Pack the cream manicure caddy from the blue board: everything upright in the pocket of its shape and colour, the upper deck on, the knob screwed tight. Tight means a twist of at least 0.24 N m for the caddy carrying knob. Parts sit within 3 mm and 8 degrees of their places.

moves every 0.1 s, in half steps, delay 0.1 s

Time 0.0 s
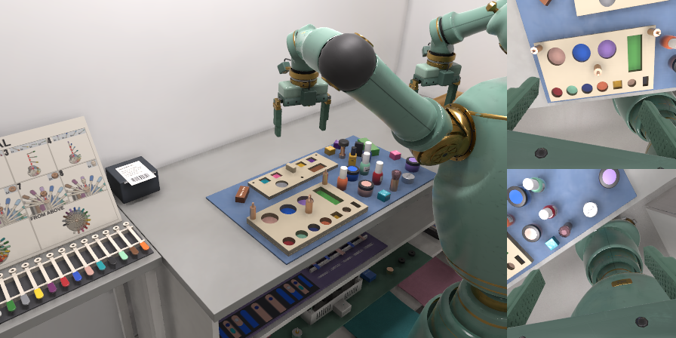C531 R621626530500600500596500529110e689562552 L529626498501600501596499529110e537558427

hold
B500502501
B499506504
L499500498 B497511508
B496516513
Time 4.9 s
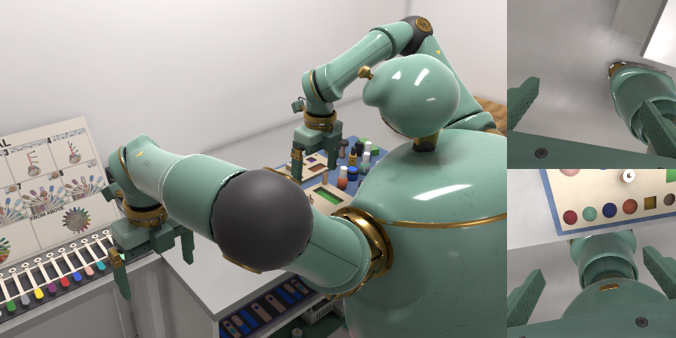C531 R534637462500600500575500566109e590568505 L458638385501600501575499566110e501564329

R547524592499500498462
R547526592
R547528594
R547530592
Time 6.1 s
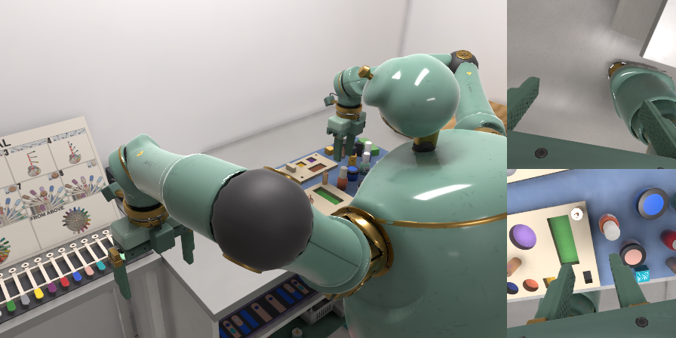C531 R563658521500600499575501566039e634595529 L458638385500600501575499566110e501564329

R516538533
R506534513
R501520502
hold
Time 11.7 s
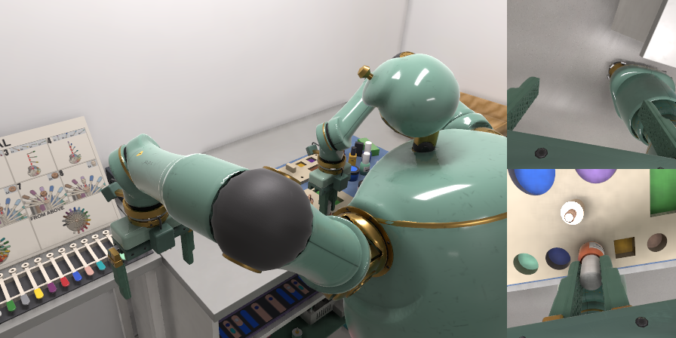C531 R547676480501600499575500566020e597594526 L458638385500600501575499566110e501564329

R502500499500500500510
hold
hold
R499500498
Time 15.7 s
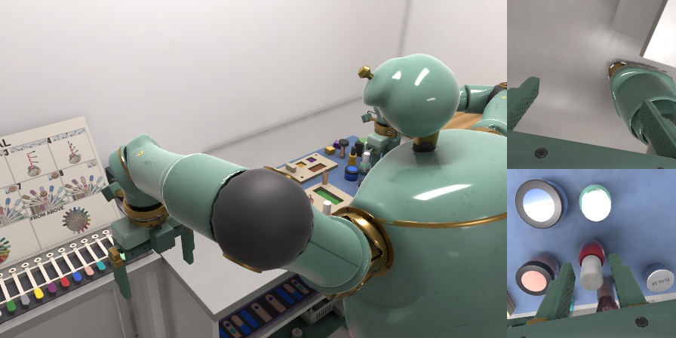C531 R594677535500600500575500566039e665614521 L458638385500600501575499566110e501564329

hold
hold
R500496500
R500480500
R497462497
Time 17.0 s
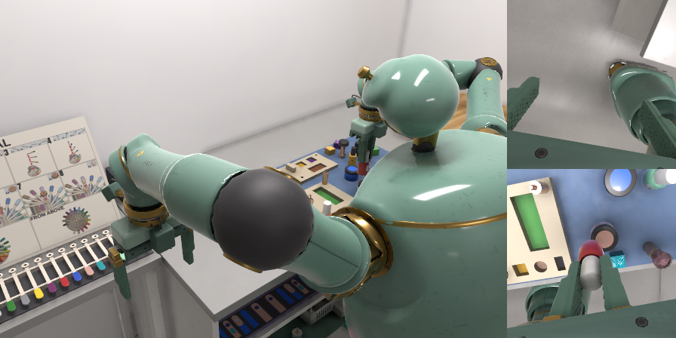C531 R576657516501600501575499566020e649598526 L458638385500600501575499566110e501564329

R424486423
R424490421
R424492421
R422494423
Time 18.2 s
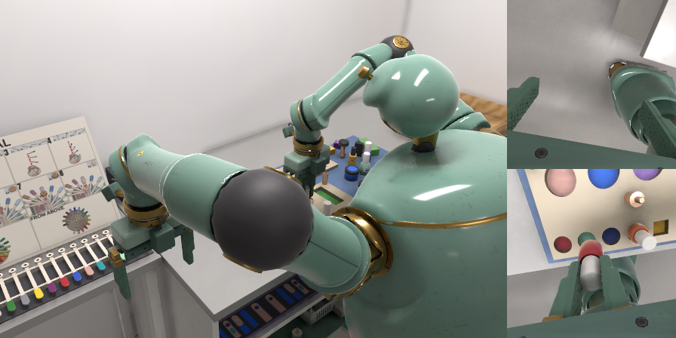C531 R530657469501600500575499566020e584581512 L458638385500600501575499566110e501564329

R458546458
R480548481
R494542495
R499532498
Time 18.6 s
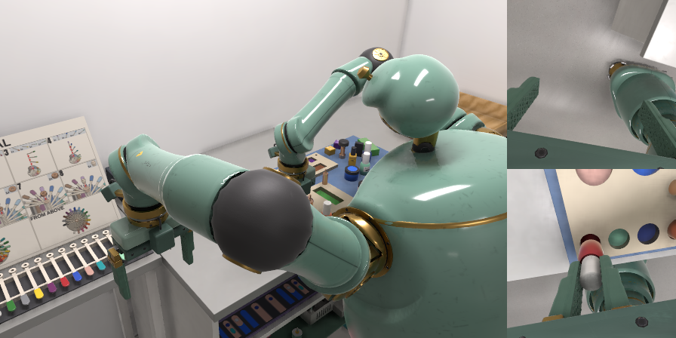C531 R521667460501600500575500566020e572586506 L458638385500600501575499566110e501564329

R501516498
hold
R500500500
hold
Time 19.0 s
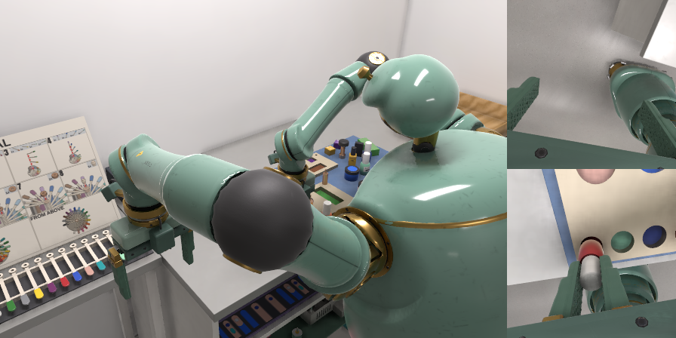C531 R521670460500600500575500566020e571588506 L458638385500600501575499566110e501564329

hold
R502504499
R502510499
R502512499
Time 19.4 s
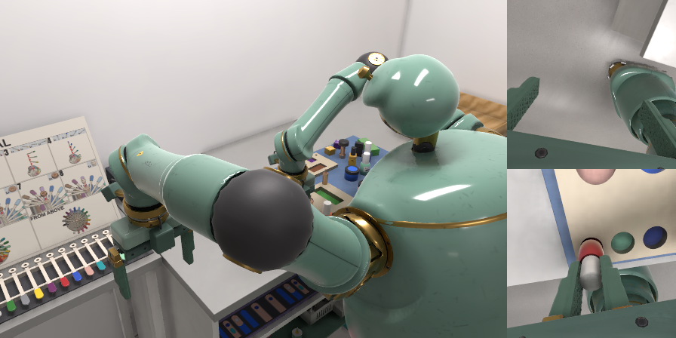C531 R521671460500600499575500566020e571589506 L458638385500600501575499566110e501564329

R500510500
R500512500
R500512500
R500514500
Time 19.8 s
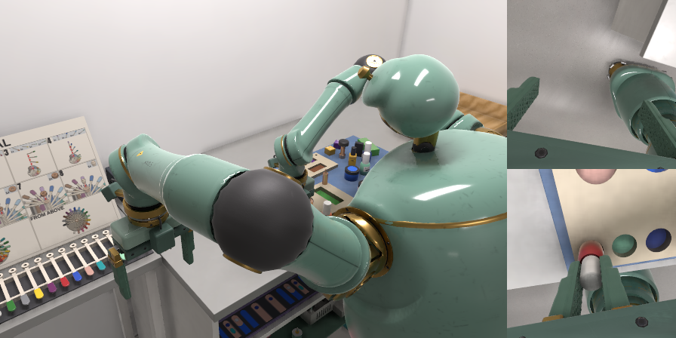C531 R521674460500600499575500566020e570590506 L458638385500600501575499566110e501564329

R502512499
R502508499
hold
hold
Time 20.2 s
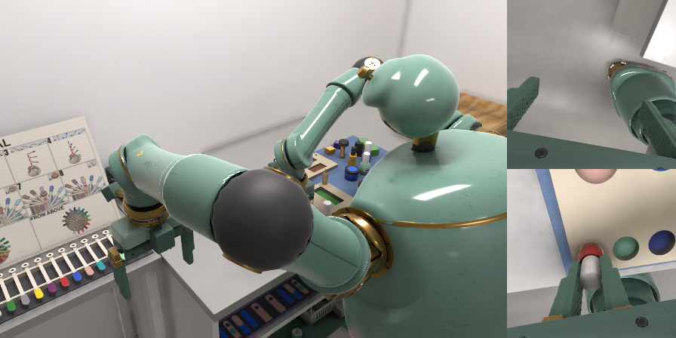C531 R521676460500600499575500566020e569592506 L458638385500600501575499566110e501564329

R500500500500500500510
hold
hold
hold
R502490499
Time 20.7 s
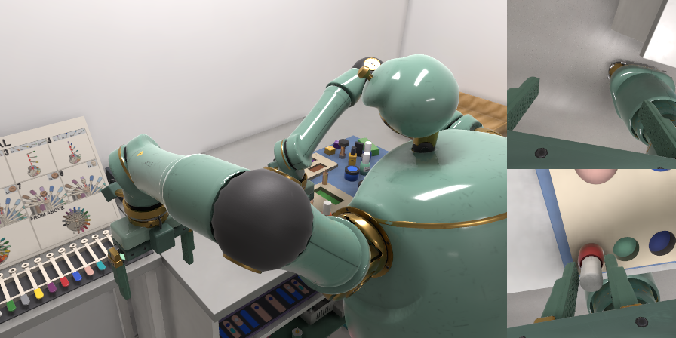C531 R521676460500600499575500566030e569592506 L458638385500600501575499566110e501564329

R502472499
R502458501
R506454505
R517460522
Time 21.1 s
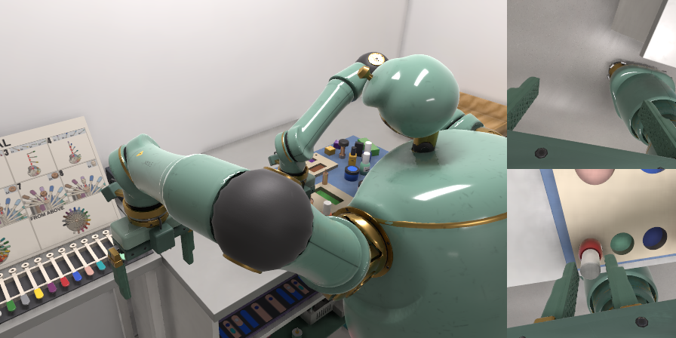C531 R522670460500600500575500566030e571589506 L458638385500600501575499566110e501564329

R535468546
R552476568
R562482579
R566486587500498500509e595506559
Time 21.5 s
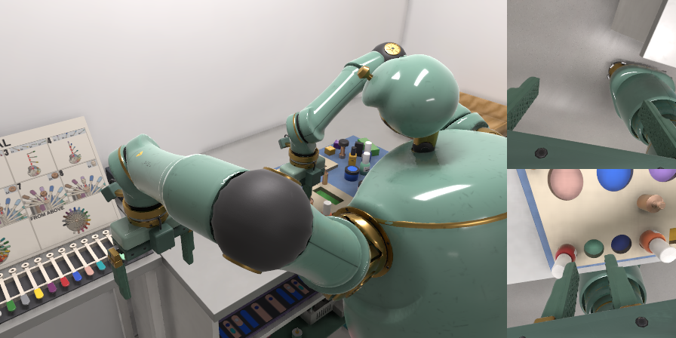C531 R529664471500600499575501566030e581585512 L458638385501600501575499566110e501564329

R569490588e597512552
R569492588e599516545
R567492588
R567492588
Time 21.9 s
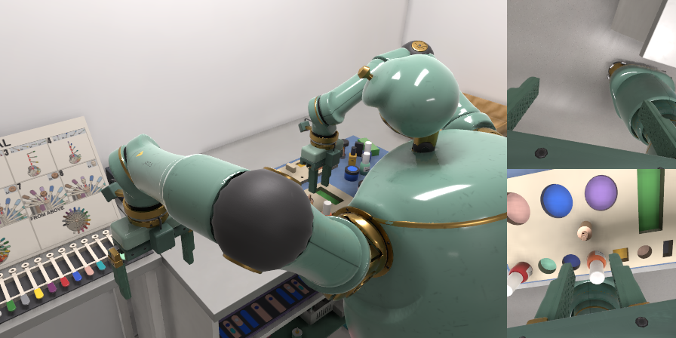C531 R543661489499600499574501567039e602587524 L458638385501600501575499566110e501564329

R569494588
R569496590501502498500
R569498590
R569498590
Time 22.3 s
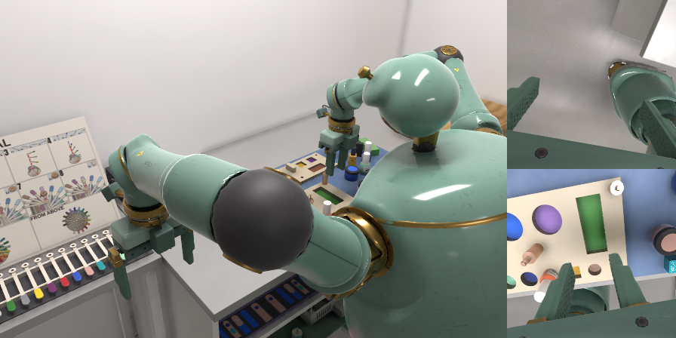C531 R557660508499600499575501566039e623591529 L458638385501600501575499566110e501564329

R569500590
R567500590
R567502588
R569504588
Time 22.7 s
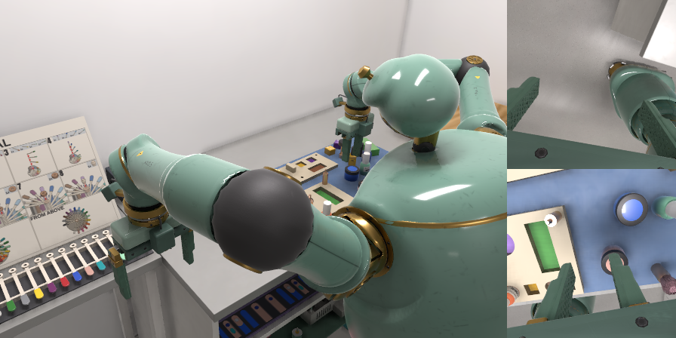C531 R569660525499600499575501566039e642598528 L458638385501600501575499566110e501564329

R569508590
R563512583
R553516570
R537522547
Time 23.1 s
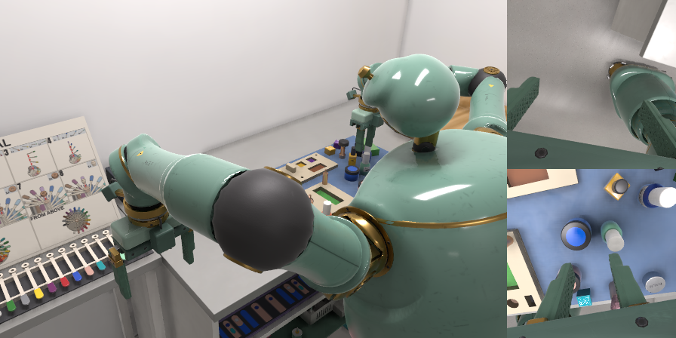C531 R584662544499600499575501566039e653605526 L458638385500600501575499566110e501564329

R520528523
R506526506
R501512502
hold
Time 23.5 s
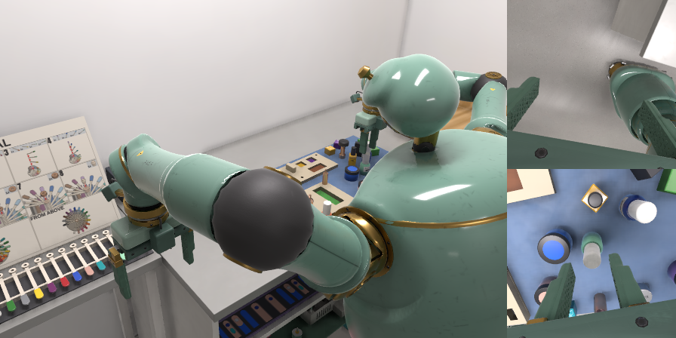C531 R587667549500600500575500566039e656608525 L458638385500600501575499566110e501564329

hold
hold
R502510499
R502522499
R502532499
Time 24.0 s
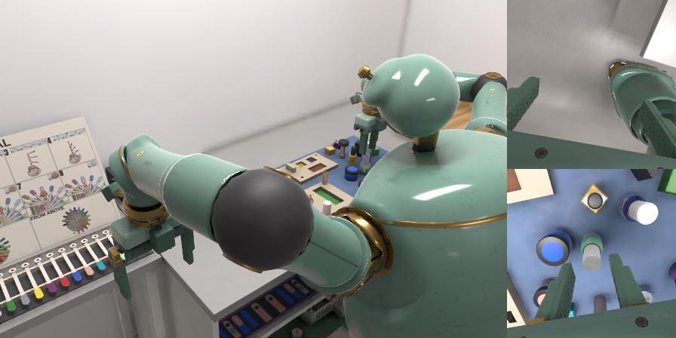C531 R587668549500600500575500566039e656608525 L458638385500600501575499566110e501564329

R500536500
R500532500
R502524499
R502512499
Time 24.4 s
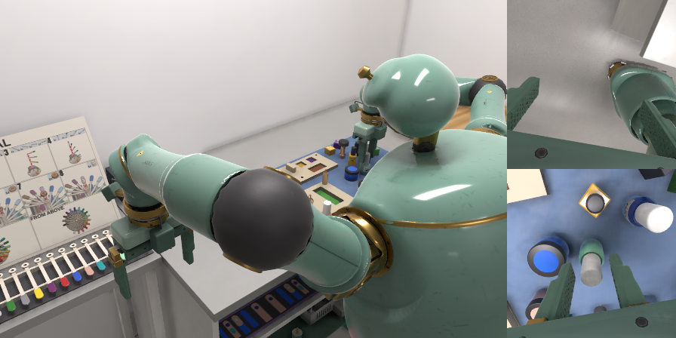C531 R587676549500600500575500566039e655611526 L458638385500600501575499566110e501564329

hold
hold
R499500498500500500461
hold
hold
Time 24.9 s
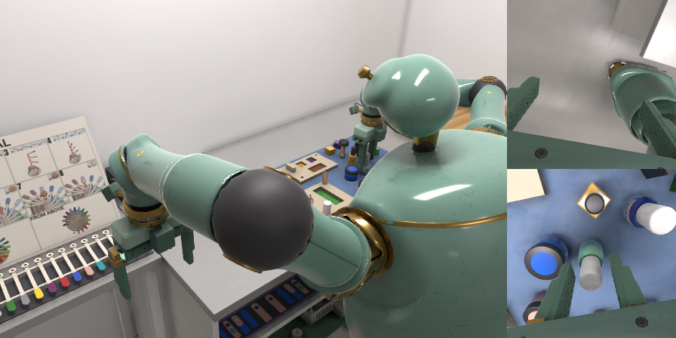C531 R588677549500600500575500566037e656611526 L458638385500600501575499566110e501564329

R500498500
R500496500
R500480500
R500460500
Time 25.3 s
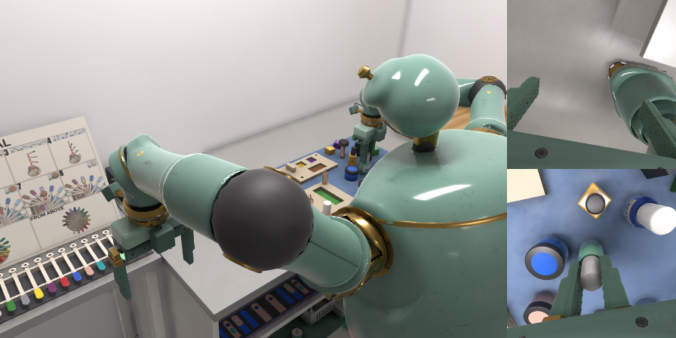C531 R588676549500600500575500566020e655611526 L458638385500600501575499566110e501564329

R499446498e503478497
R498442492500498500500e499476498
R484448474500494500500e491476498
R466460452499490498500e480474504
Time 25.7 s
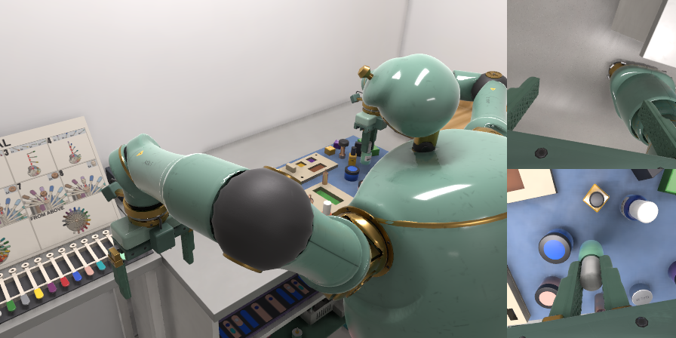C531 R587665548500600500574500567020e656608525 L458638385500600501575499566110e501564329

R450466432499486498500
R441472417500484500500
R439474410500482500500
R437476408498480501500
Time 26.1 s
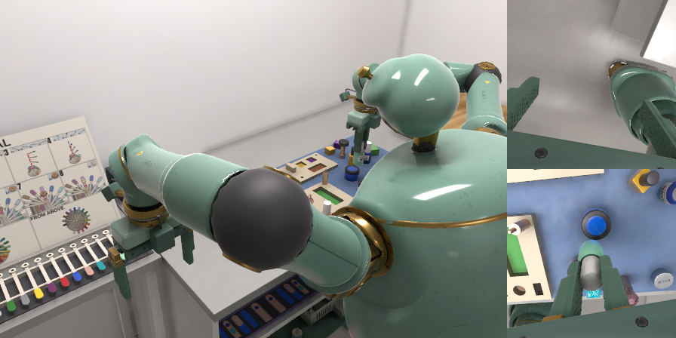C531 R576659533501600501567499574020e650602527 L458638385500600501575499566110e501564329

R435480409498480501500
R435484409498480501500
R436486407498482501500
R436488407499482502500
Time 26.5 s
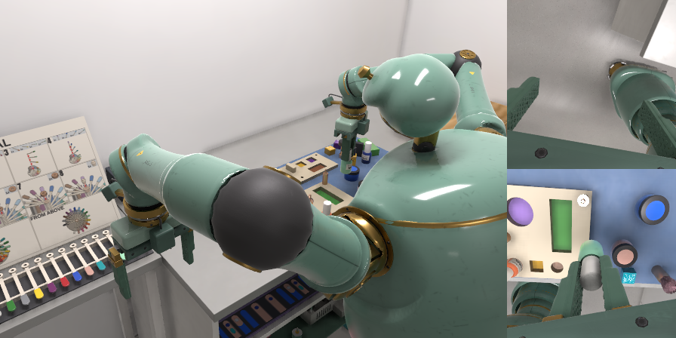C531 R563655514501600501555499583020e636594528 L458638385500600501575499566110e501564329

R434492407499480502500
R434494407498480501500
R434498407498480501500
R434502407499480502500
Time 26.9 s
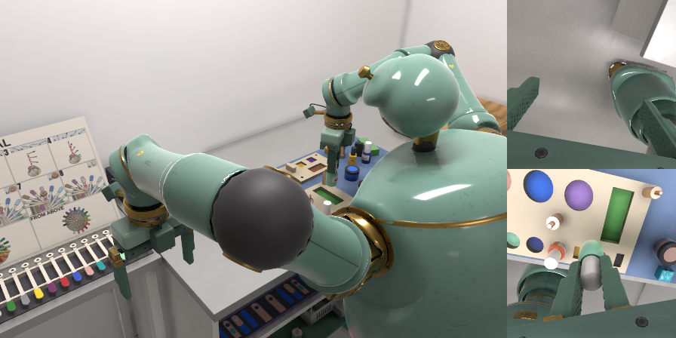C531 R551654497501600500545499589020e616587527 L458638385500600501575499566110e501564329

R434508407499480502500
R435514409499482502500
R438528414498482501500
R446542425498484501500
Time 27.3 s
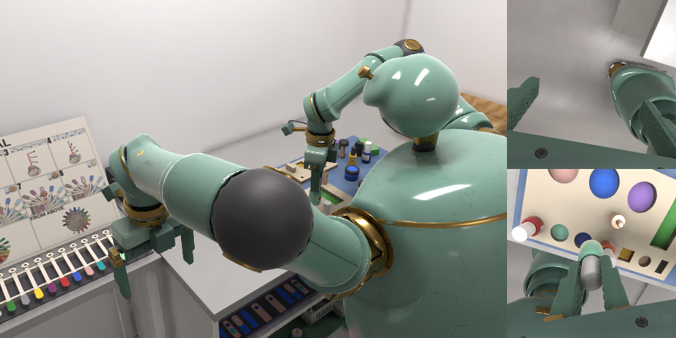C531 R537656476501600500531499595020e594585520 L458638385500600501575499566110e501564329

R464554450499490502500
R482558476
R493548492499498502500
R499534498
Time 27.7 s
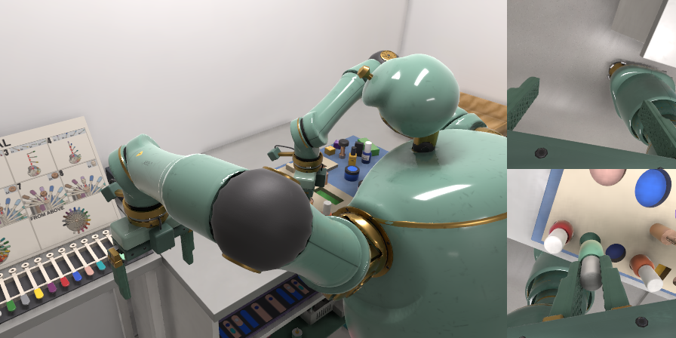C531 R530667467501600500525500597020e580590515 L458638385500600501575499566110e501564329

R500516500
hold
R500500500
hold
hold
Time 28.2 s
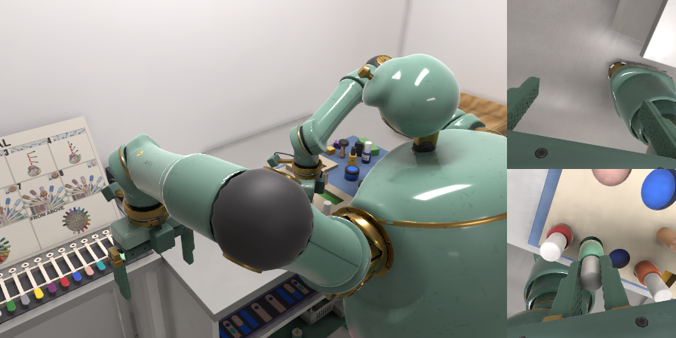C531 R530671467500600500524500597020e579594516 L458638385500600501575499566110e501564329

R500502500
R498506501
R498510501
R500510500
R502512499
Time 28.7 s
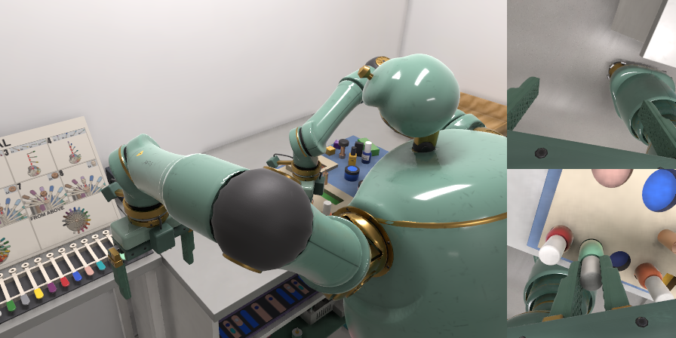C531 R530672467500600500524500597020e578595516 L458638385500600501575499566110e501564329

R502514499
R502514499
R500512500
hold
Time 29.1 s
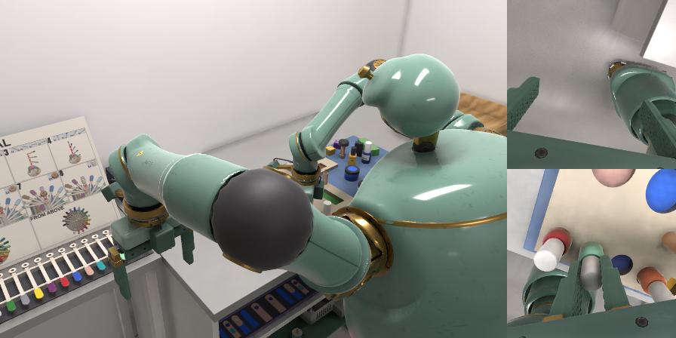C531 R530675467500600500524500597020e578597516 L458638385500600501575499566110e501564329

hold
hold
R501502498500500500510
hold
hold
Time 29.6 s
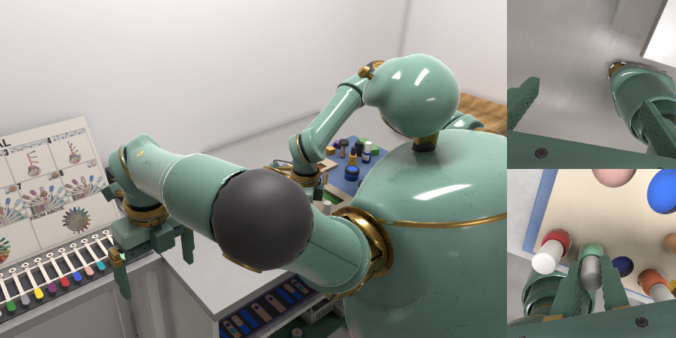C531 R530676467500600500524500597030e577597516 L458638385500600501575499566110e501564329

R500498500
R500488500
R500474500
R502462501
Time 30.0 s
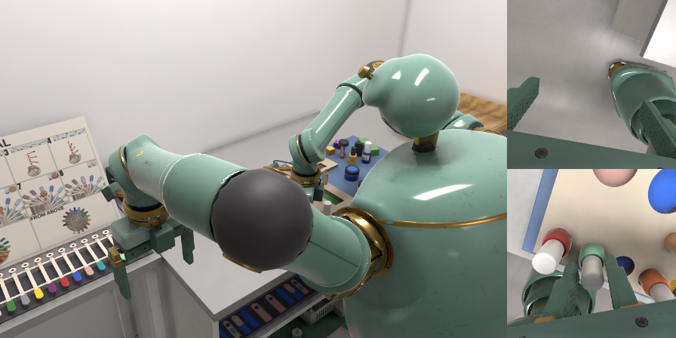C531 R530675467500600500524500597030e577597516 L458638385500600501575499566110e501564329

R506454505
R515458521500502500500
R530468543500504500500
R544478568500506500500
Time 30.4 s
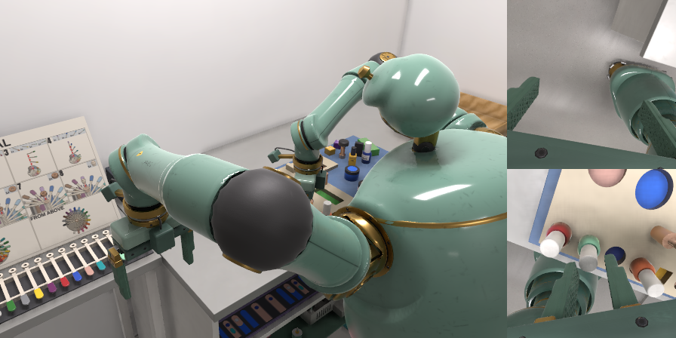C531 R530668468500600500524500597030e581591516 L458638385500600501575499566110e501564329

R554482582500506500500
R558486587500508500506
R558488589499508498500
R559490591499508498500
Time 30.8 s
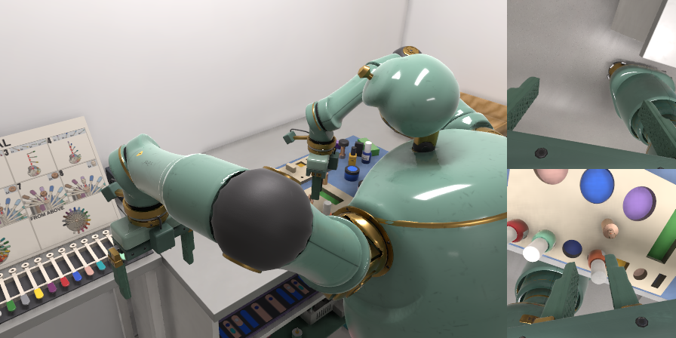C531 R540663482499600499528501596031e599590525 L458638385501600501575499566110e501564329

R559492591501508498500
R561494590502508499500
R559494591502508499500
R560496593502508499500
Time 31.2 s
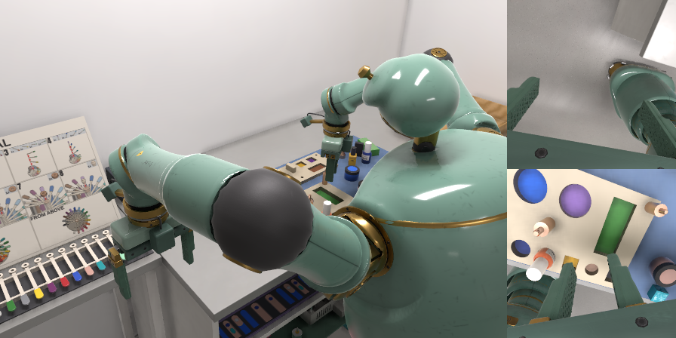C531 R553661503500600499535501594036e620594529 L458638385501600501575499566110e501564329

R560496593501508498500
R560496593501508498500
R560498593502508499500
R561500592502508499500
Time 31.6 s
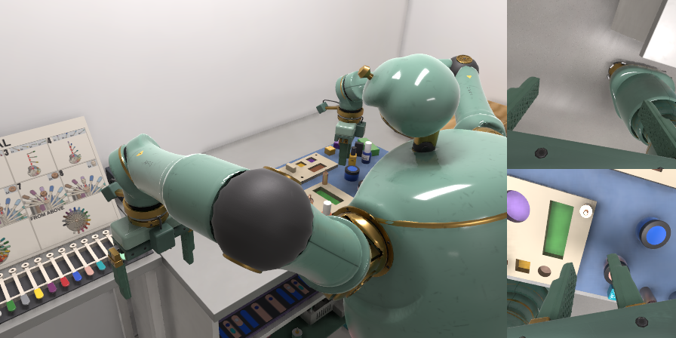C531 R564660520500600499539501592036e637599530 L458638385500600501575499566110e501564329

R561500592501508498500
R559502591501508498500
R560504593502508499500
R560504593502508499500
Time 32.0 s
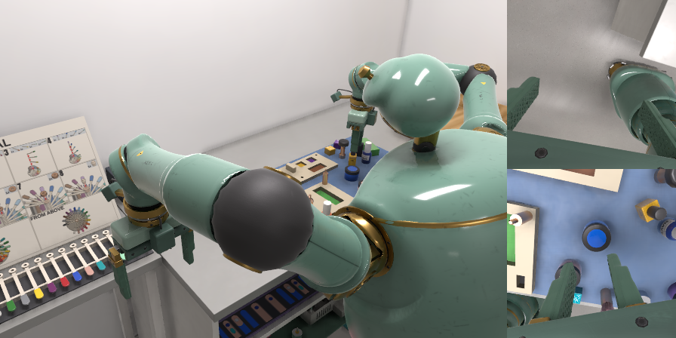C531 R577660542500600500545500589036e648604528 L458638385500600501575499566110e501564329

R560506593502508499500
R555512584502508499500
R546516570502506499500
R532520549502504499500
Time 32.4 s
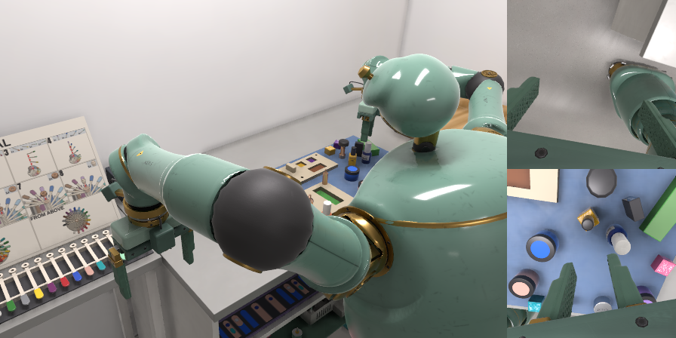C531 R589662561500600500550501587036e653608526 L458638385500600501575499566110e501564329

R516528524
R504526507
hold
R500502500
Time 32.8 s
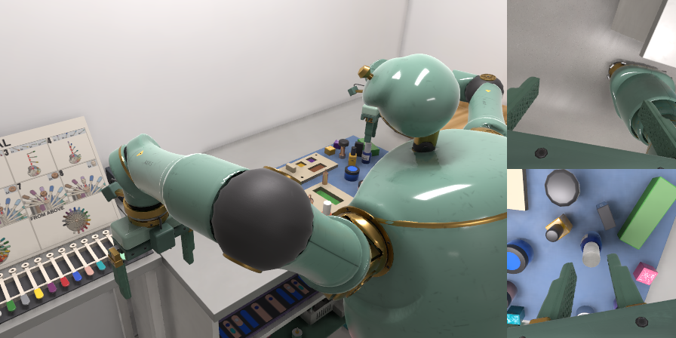C531 R593667567500600500552500586036e654610527 L458638385500600501575499566110e501564329

hold
hold
R500510500
R499520498
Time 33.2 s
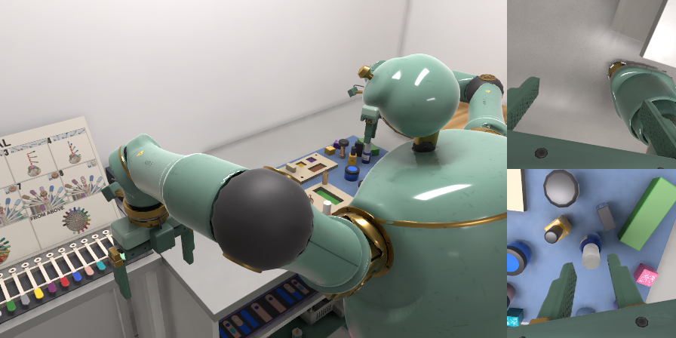C531 R593668567500600500552500586036e654610527 L458638385500600501575499566110e501564329

R499532498
R500536500
R502532499
R502524499
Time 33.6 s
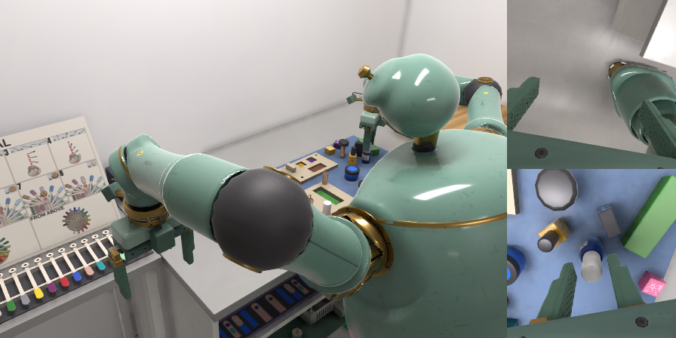C531 R593674567500600500552500586036e653612527 L458638385500600501575499566110e501564329

R500512500
hold
hold
R501500498500500500464
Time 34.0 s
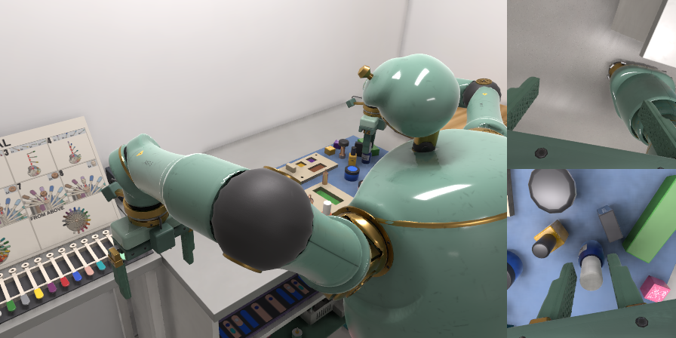C531 R593677567500600500552500586036e653613527 L458638385500600501575499566110e501564329

hold
hold
R500500500
R500496500
R500480500
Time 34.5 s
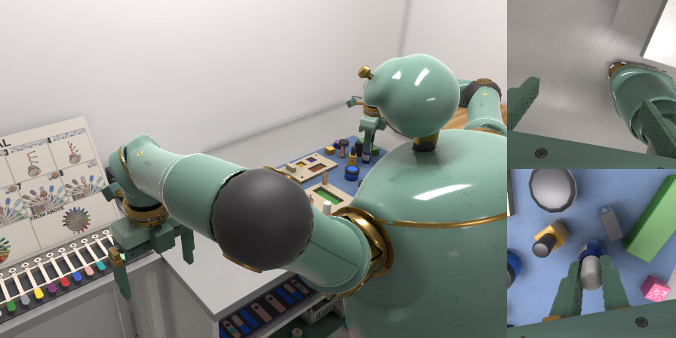C531 R593677567500600500552500586020e653613527 L458638385500600501575499566110e501564329

R500460500
R499436498e499472498
R499420496
R490422482
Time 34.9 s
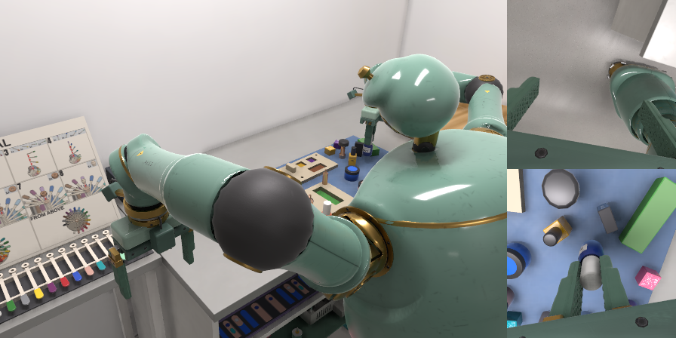C531 R593667567500600500552500586020e653611527 L458638385500600501575499566110e501564329

R478436461500496500500
R462452436499494498500
R450464417498492499500
R444474406498490501500
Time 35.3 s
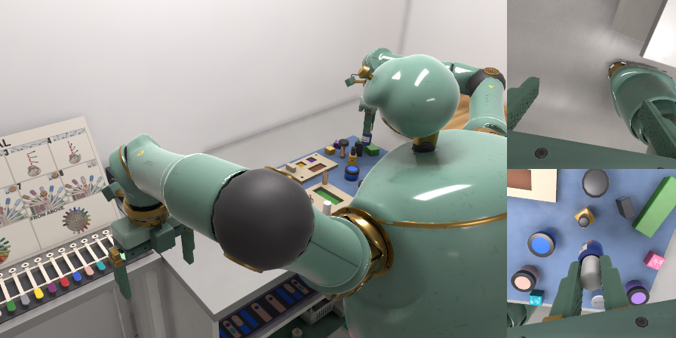C531 R587655558500600501549499587020e653605526 L458638385500600501575499566110e501564329

R443480402498490501500
R441484401498492501500
R441488401498492501500
R441492401498490501500
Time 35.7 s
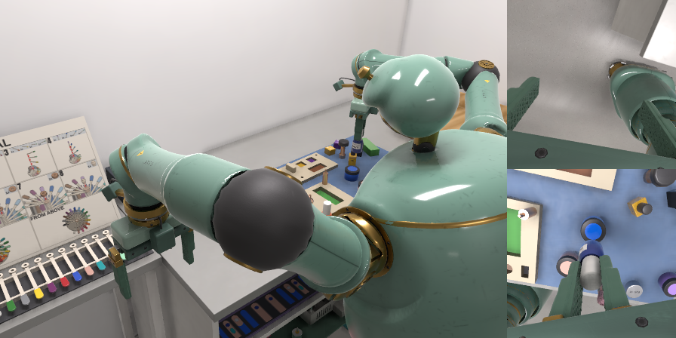C531 R575651538500600500544500590020e648601527 L458638385500600501575499566110e501564329

R443494400498490501500e443464505
R443496400498490501500
R443498400498490501500
R441502401498490501500
